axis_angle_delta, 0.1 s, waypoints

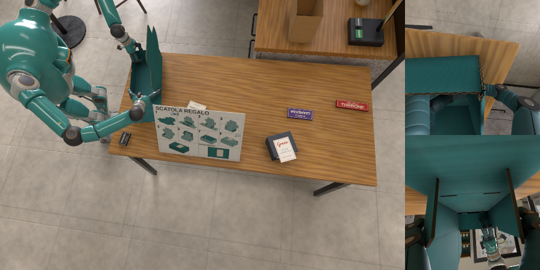R 550 -154 50, 2 85 -53, -100 3 1, 126, tips 0 -89 137, 12 83 141, -12 86 139. L 519 75 35, 24 -4 -97, 13 99 -1, 20, tips 0 21 128, 12 -18 130, -12 -14 130. Base. Camera 943 -912 1364, -6 34 -94, 100 -5 -8

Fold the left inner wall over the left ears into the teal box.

right position: 0.0 0.0 0.0; rotation: 0.60 -0.75 -0.28 0.3; gripper: 12.5; thumb: 0.0 0.9 0.5; index: 0.0 -1.1 0.5; middle: 0.0 -1.2 0.5
left position: -0.1 -0.3 -0.1; rotation: -0.58 0.53 -0.62 0.5; gripper: 0.4; thumb: 0.0 -1.0 -0.4; index: 0.0 0.6 -0.3; middle: 0.0 1.0 -0.5
base: 0.0 0.0 0.0
